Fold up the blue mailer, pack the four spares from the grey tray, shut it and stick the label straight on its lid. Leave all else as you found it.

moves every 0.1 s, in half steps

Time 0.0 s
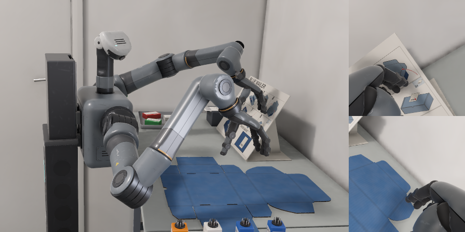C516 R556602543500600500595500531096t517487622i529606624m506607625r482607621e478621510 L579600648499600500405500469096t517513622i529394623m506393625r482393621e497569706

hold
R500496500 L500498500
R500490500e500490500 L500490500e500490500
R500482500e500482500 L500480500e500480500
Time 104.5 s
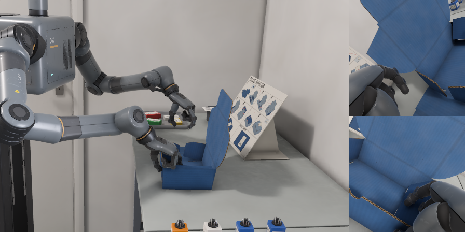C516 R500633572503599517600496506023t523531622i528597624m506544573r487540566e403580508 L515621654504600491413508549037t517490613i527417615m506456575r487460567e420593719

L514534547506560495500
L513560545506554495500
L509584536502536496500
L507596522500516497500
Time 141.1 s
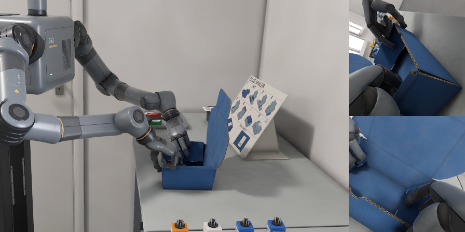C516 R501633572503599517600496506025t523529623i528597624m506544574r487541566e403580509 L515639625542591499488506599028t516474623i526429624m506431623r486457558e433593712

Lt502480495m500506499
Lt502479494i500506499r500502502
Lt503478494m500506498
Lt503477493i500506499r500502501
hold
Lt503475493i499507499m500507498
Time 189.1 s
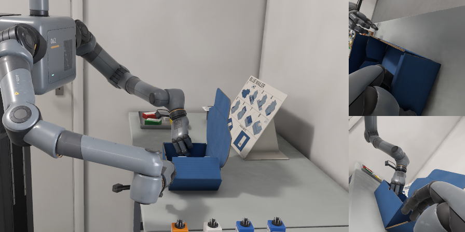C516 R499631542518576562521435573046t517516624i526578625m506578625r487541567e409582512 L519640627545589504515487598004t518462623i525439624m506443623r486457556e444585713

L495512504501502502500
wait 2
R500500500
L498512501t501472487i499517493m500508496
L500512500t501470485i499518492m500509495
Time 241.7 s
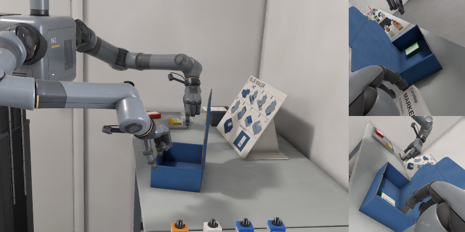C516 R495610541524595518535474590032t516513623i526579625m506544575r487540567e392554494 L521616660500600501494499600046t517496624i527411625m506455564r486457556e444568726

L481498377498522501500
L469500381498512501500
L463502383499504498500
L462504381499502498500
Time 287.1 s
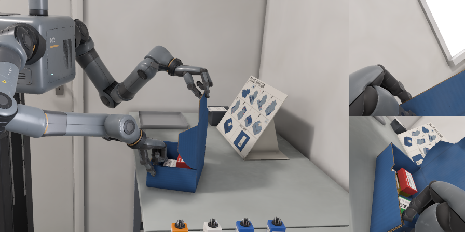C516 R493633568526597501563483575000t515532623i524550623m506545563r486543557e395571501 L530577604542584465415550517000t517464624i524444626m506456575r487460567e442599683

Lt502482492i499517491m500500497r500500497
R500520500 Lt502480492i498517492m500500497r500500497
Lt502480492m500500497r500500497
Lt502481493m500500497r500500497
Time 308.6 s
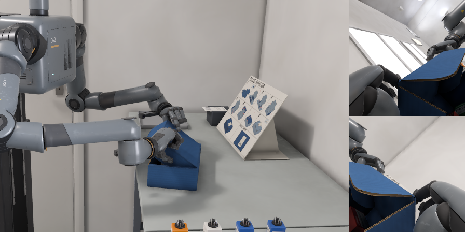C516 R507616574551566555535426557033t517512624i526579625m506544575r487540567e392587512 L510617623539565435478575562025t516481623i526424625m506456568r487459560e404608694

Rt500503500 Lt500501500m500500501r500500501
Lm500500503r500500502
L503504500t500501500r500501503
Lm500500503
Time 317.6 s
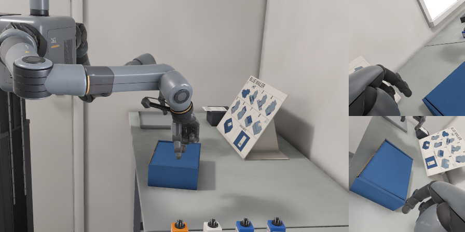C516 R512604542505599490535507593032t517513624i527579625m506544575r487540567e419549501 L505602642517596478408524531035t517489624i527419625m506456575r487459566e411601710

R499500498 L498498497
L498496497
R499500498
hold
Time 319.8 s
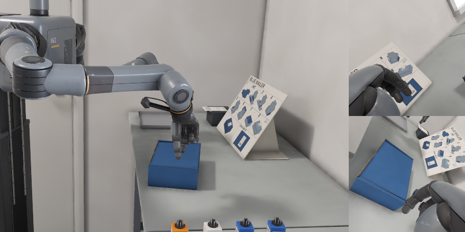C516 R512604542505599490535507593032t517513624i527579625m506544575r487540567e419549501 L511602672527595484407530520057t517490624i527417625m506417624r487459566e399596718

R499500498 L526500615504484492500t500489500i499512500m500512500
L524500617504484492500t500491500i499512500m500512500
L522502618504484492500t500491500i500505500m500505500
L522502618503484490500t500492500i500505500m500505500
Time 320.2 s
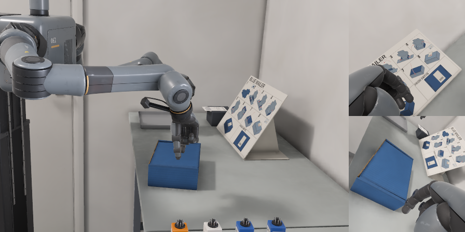C516 R512604541505599490535507593032t517513624i527579625m506544575r487540567e419549501 L517602702535593490407536508030t517477624i526431625m506431625r487459566e394593722

L524502617504484489500t500494499i500505499m500504499
L524500617506484491500t500499500i500502500m500502500
L523500615504484492500t500497500i500502500m500502500
L523500615503484490500t501488497i500506499m500506498r500500498
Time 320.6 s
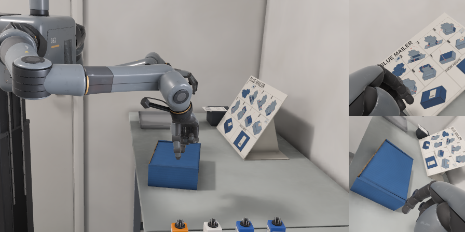C516 R512604541505599490535507593032t517513624i527579625m506544575r487540567e419549501 L522602725541591496409541500023t517473624i525434625m506434624r487459566e394590725

L524502617504484492500t500498500i500501500m500501500r500501500
L523502615504486492500t499503501i500498501m500498501r500500501
L523500612504486492500
L520500597504486492500i500498500
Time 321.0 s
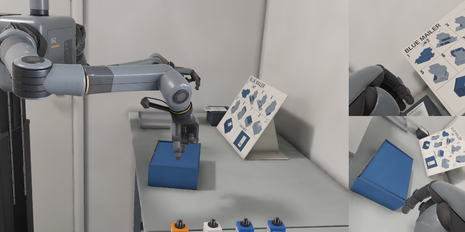C516 R512604541505599490535507593032t517513624i527579625m506544575r487540567e419549501 L529602753547588504413547490021t517472624i525434625m506434625r487460567e399587729

L515500574502488493500
L507502547502494496500t500501500
L504498519
L501498504502498499500
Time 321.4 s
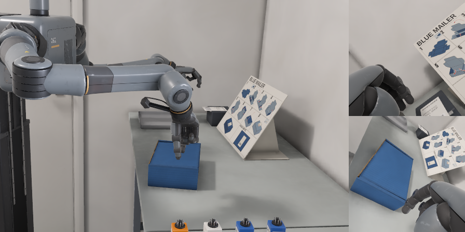C516 R512604541505599490535507593032t517513624i527579625m506544575r487540567e419549501 L530602762549587507414550487022t516472624i525434625m506434625r487459567e402585730

L499500498
hold
hold
L508536501503500483500
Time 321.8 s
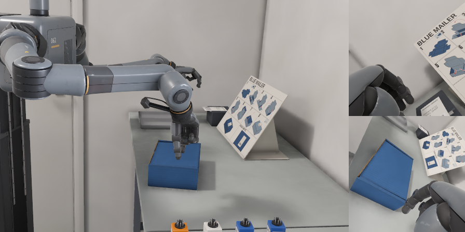C516 R512604541505599490535507593032t517513624i527579625m506544575r487540567e419549501 L531603762551586508415552487023t516473624i525434625m506434625r487459567e402586730

L518572501505502466500
L523594501506502458500
L528598501507502455500
L534586505505500464500
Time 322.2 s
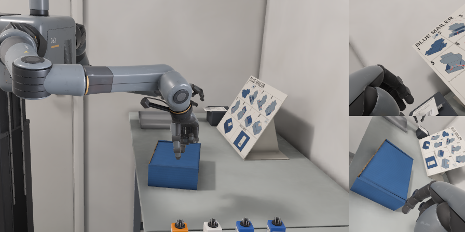C516 R512604541505599490535507593032t517513624i527579625m506544575r487540567e419549501 L537623762574566510435575490023t516473624i525434625m506434625r487459567e403589727

L539558513504498475500
L544528512502498486500
R502500499 L542508509
L527498503
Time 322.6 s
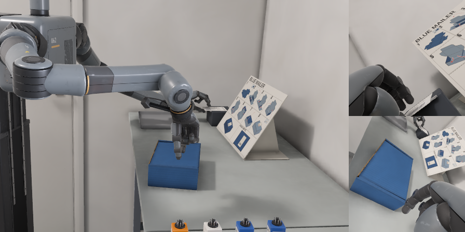C516 R512604541505599490536508593032t517513624i527579625m506544575r487540567e419549501 L546628764580559512442581491023t516473624i525434625m506434625r487459567e417585728

L510498500500500500500
hold
hold
L500496500t500498500i500501500m500502500
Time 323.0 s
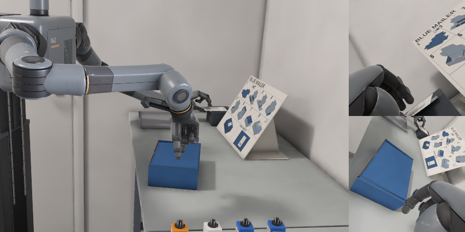C516 R512604542505599490535507593032t517513624i527579625m506544575r487540567e419549501 L547628764580559511442581491023t516473624i525434625m506434625r487459567e419584728

L499494498t500494500i500505500m500505500
R499500498 L499492498m500505500
L499494498t500494500i500505500m500506500
L499494498t500495500i500505500m500506500
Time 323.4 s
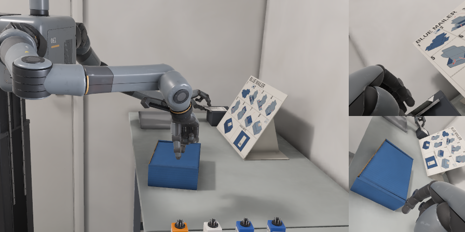C516 R512604541505599490535507593032t517513624i527579625m506544575r487540567e419549501 L547627764580559511442581491010t517466624i525439625m506441625r487459567e418585728

L499494498t500495500i500505500m500506500
L499494498t500495500i500505500m500506500
L497494500t500494500i499505500m500505500
L497494500i499505500
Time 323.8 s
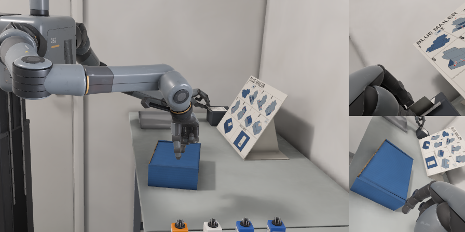C516 R512604541505599490535507593032t517513624i527579625m506544575r487540567e419549501 L546626764580559512442581491000t516462624i524445625m506446626r487459567e417585729

R500500500 Lt501496498i500501499m500502498r500500499
Lt501492496i500502498m500504497r500500497
Lt502489496i500503498m500505497
L498498501r500500497
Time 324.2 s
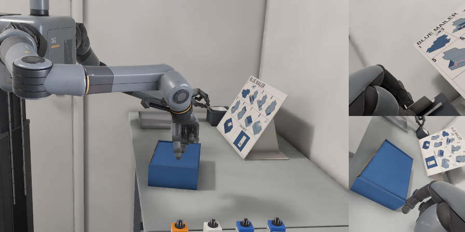C516 R512604541505599490535508593032t517513624i527579625m506544575r487540567e419549501 L546625764580559511442581491000t517460623i524446624m506446625r487459564e417585729

Li500504499r500500497
Lt501491497r500500497
Lr500500497
Lr500500497
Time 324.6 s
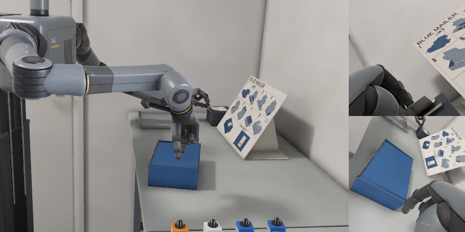C516 R512604541505599490535507593032t517513624i527579625m506544575r487540567e419549501 L546625764580559511442581491000t517459623i524446624m506446625r487459560e417585729

L497500502
Lr500499497
hold
hold
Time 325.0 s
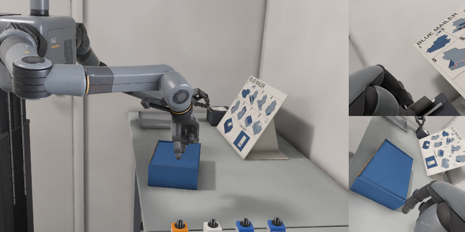C516 R512605541505599490536507593032t517513624i527579625m506544575r487540567e419549501 L546625764580559511442581491000t517459623i524446624m506446625r487458557e417585729

L502474503r500499499
R500500503 L507448502500500503500
L504426502499500506500
L498412494498500511500
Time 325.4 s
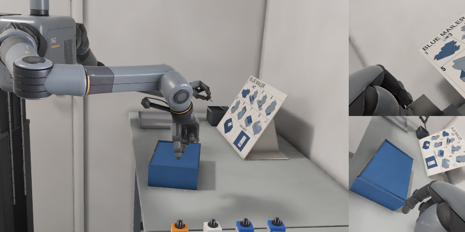C516 R512605542505599490535508593032t517513624i527579625m506544575r487540567e419549501 L547613764578562511439579490000t517459623i524446624m506447625r486458556e414585729

R499498498 L486398481497502517500
R499500496 L471398464498502521500e477540465
L465430432499502518500e477544455
L464466400498504514500
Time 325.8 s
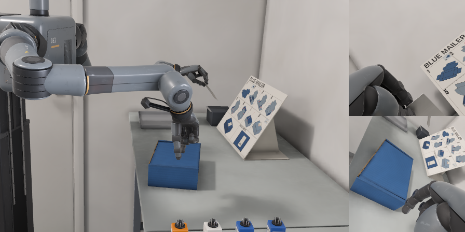C516 R512605541505599490535507593032t517513624i527579625m506544575r487540567e419549501 L540596753569572509429570491000t517459623i524446624m506447625r486458556e408594721

L465486382498504514500
L466492376500506513500
L469492374498506511500
L469494374497506512500
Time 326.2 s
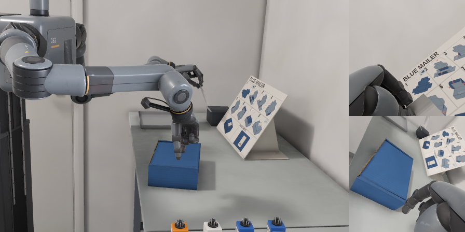C516 R512605541505599490535508593032t517513624i527579625m506544575r487540567e419549501 L533593730563577507423564492000t517459623i524446624m506447625r486458556e403603708

L468494372497508512500
L468494372498508511500
L469494371498508511500
L471496370499508508500
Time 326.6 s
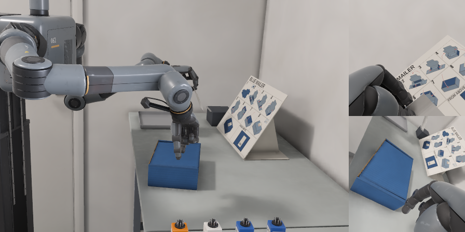C516 R512604541505599490535508593032t517513624i527579625m506544575r487540567e419549501 L525591703557582504418557495000t517459623i524446624m506447625r486458556e400607697

L471498370498508507500e491510467
L471498373499508506500e489506476
L470498375500508503500e492502489
L472500374498506501500e495500494
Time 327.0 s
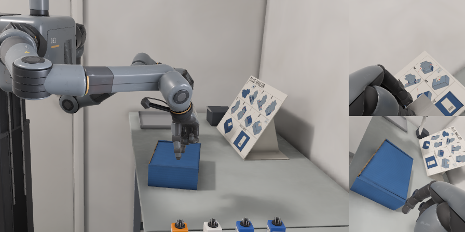C516 R512605541505599490535508593032t517513624i527579625m506544575r487540567e419549501 L518590672554584501416554499000t517459623i524446624m506447625r486458556e398609691

R500500503 L473504376498506501500t501492497i500505498e503500498
L473504376499506498500e507502490
R500500500 L475508375499508496500e516504491
L475506375499508496500e521504485
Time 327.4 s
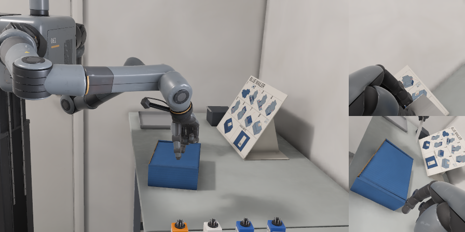C516 R512605541505599490535508593032t517513624i527579625m506544575r487540567e419549501 L512591648555583498417555502000t517459623i524446624m506447625r486458556e399610689

L474506377499506496500e532502486
L476506376498506494500e544500490
L476508376498508494500e551500482
R500500500 L475510379500508493500e560498480
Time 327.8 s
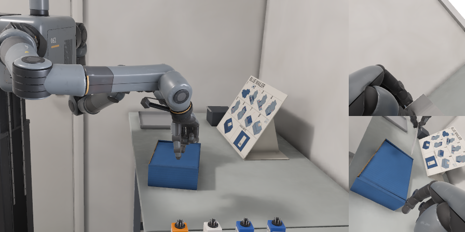C516 R512604541505599490535508593032t517513624i527579625m506544575r487540567e419549501 L507592620559581496419559505000t517459623i524446624m506447625r486458556e408610685

L477518388499506486500e547496480
L482530404498504477500e534494489
L493546443495504464500e523492521
L500556483494502458500e512492543
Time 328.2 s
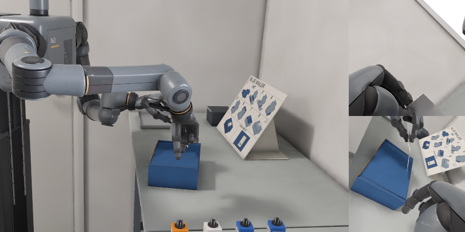C516 R512605541505599490535507593032t517513624i527579625m506544575r487540567e419549501 L503600600575565493435576506000t517459623i524446624m506447625r486458556e416609684

L501540502495502474500
L502514503498502491500
R500500500
hold
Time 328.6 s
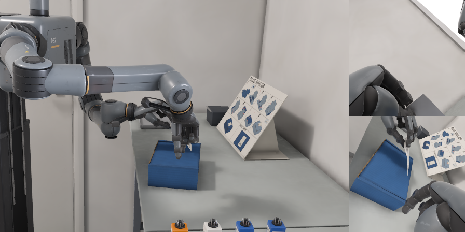C516 R512604542505599490535508593032t517513624i527579625m506544575r487540567e419549501 L504603600580559492441581505000t517459623i524446624m506447625r486458556e417608688

R499500498
hold
hold
L501500502
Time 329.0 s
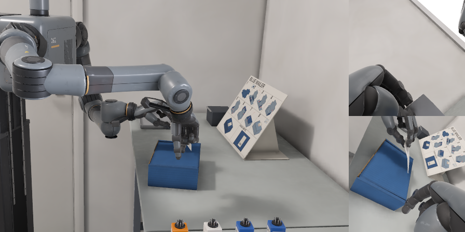C516 R512604541505599490535507593032t517513624i527579625m506544575r487540567e419549501 L504603600580559492441581505000t517459623i524446624m506447625r486458556e417608688

L501500502
hold
hold
hold
R506502528498500501500 L506514498504504499500
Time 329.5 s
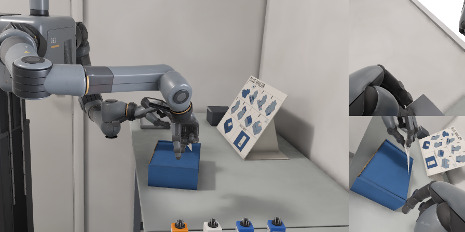C516 R512604541505599490535507593032t517513624i527579625m506544575r487540567e419549501 L504603600580559492441581505000t517459623i524446624m506447625r486458556e417608688

R513504558497500502500 L510528497507508500500
R521504582496500505500 L507532500507506500500
R522506593496500505500e551508535 L500532503
R521506596496502505500e551506539 L491532504
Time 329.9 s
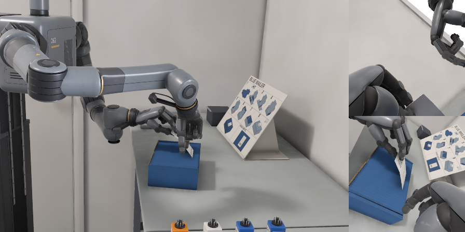C516 R515605555502599488535510593032t517513624i527579625m506544575r487540567e427551507 L505609599580559491442581511000t517459623i524446624m506447625r486458556e419607690

R520506597495502504500e553508545 L484530502
R517512597495500504500e551510549 L483528500
R515520591498500504500e548512552 L484530499t500493498i500505498
R507534580 L486534501
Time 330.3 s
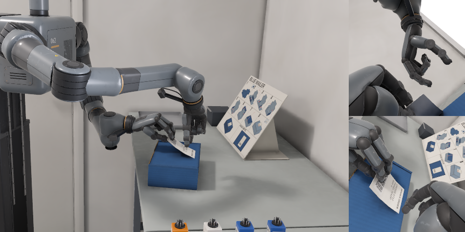C516 R520608576498599485536515592032t517513624i527579625m506544575r487540567e439553518 L502615600580559491442581511000t517459623i524446624m506447625r486458556e417608691

R500544567500500500500 L486534501500502500500
R494542549 L486534501
R494534532 L488532501
R496518515 L493520500
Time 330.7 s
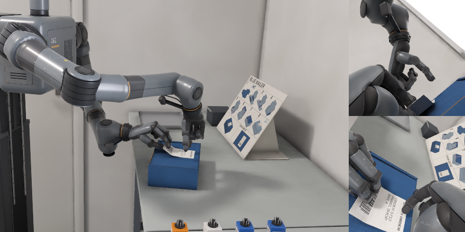C516 R520618589497599484536516592032t517513624i527579625m506544575r487540567e442558524 L499624600580559491442581512000t516460623i524446624m506447625r486458556e416608692

R498506507 L497506500
R498500501
hold
hold
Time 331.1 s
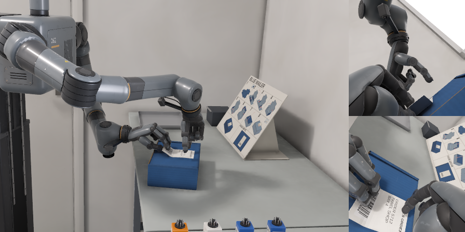C516 R520618590497599485536516592032t517513624i527579625m506544575r487540567e442558524 L499625600580559491442581512000t516460623i524446624m506447625r486458556e416608692

hold
L499500498
hold
hold
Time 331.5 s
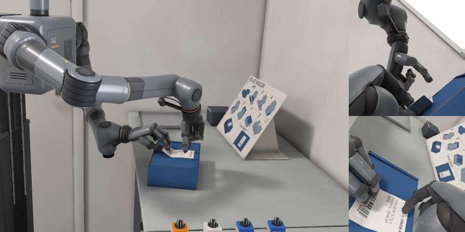C516 R520618590497599485536515592032t517513624i527579625m506544575r487540567e442558524 L499625600580559491442581512000t516460623i524446624m506447624r486458556e416608692

L499498498
hold
hold
hold
